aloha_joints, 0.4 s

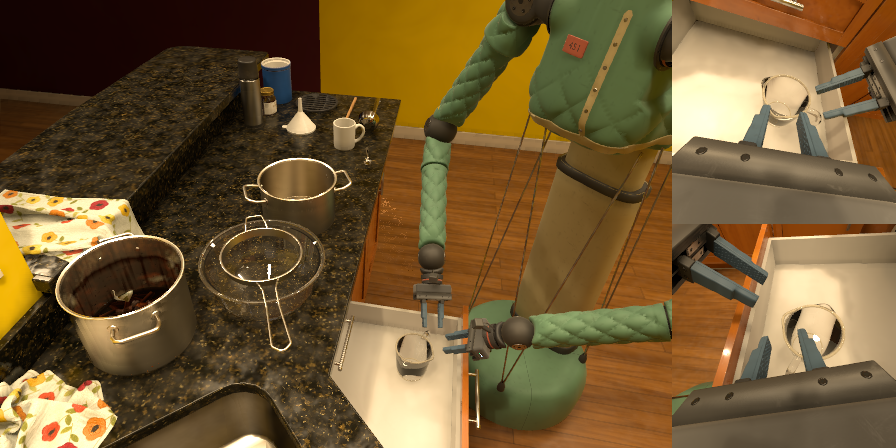R joints 3 30 -54 89 -146 17 -23, 513 -25 623, 45 63 -64, 85 -51 9, 38. L joints 7 35 -59 89 -137 10 -14, 533 67 639, 48 -66 -58, -78 -62 7, 38. Torso joints 916. Camera 1317 665 1799, -43 -66 -61, -84 54 0
[0.115, 0.615, -1.028, 1.562, -2.386, 0.169, -0.249, 0.34, 0.048, 0.523, -0.951, 1.558, -2.540, 0.296, -0.407, 0.35, 0.916]

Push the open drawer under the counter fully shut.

[-0.019, 0.702, -1.009, 1.660, -2.438, 0.109, -0.303, 0.21, 0.025, 0.553, -0.930, 1.613, -2.548, 0.315, -0.397, 0.35, 0.915]
